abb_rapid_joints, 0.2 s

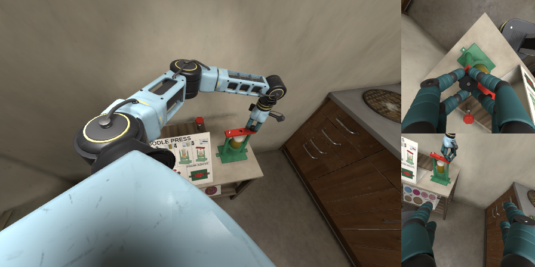R joints -1 59 29 110 -74 84 -154, 456 -335 453, 45 68 -58, 89 -33 31, 112, tips 19 -66 131, 19 66 131, -19 66 131, -19 -66 131. L joints 82 34 -93 76 -95 81 -124, 555 189 248, 0 1 -100, -97 -23 0, 4, tips 21 7 130, 19 -13 132, -19 -5 129, -19 13 131. Torso joints 866. Base. Head 49 54. Camera 102 54 756, 38 44 -81, 75 -66 0
T_ROB_R: MoveAbsJ [-1.1,58.7,29.0,110.1,-74.1,84.5,-153.8], vmax, fine, tool0;
T_ROB_R: g_MoveTo 111.7;
T_ROB_R: Set_thumb [18.6,-65.8,131.2];
T_ROB_R: Set_index [18.6,65.7,131.2];
T_ROB_R: Set_middle [-18.6,65.7,131.2];
T_ROB_R: Set_ring [-18.6,-65.7,131.2];
T_ROB_L: MoveAbsJ [82.0,34.3,-93.0,75.7,-95.0,81.2,-124.5], vmax, fine, tool0;
T_ROB_L: g_MoveTo 4.0;
T_ROB_L: Set_thumb [20.9,7.2,129.6];
T_ROB_L: Set_index [18.6,-13.0,131.6];
T_ROB_L: Set_middle [-18.6,-5.3,128.9];
T_ROB_L: Set_ring [-18.6,12.8,131.3];
Set_torso [865.9];
Set_base [0.0,0.0,0.0];
Set_head [48.7,54.4];

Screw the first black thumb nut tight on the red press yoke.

T_ROB_R: MoveAbsJ [-1.0,58.7,28.9,110.0,-74.1,84.4,-153.9], vmax, fine, tool0;
T_ROB_L: MoveAbsJ [82.0,34.1,-93.0,75.5,-95.0,81.3,-124.9], vmax, fine, tool0;
T_ROB_L: g_MoveTo 29.0;
T_ROB_L: Set_thumb [18.9,23.7,130.7];
T_ROB_L: Set_index [18.6,-22.7,130.6];
T_ROB_L: Set_middle [-18.6,-23.4,130.9];
T_ROB_L: Set_ring [-18.6,22.5,130.8];
Set_head [48.5,54.4];
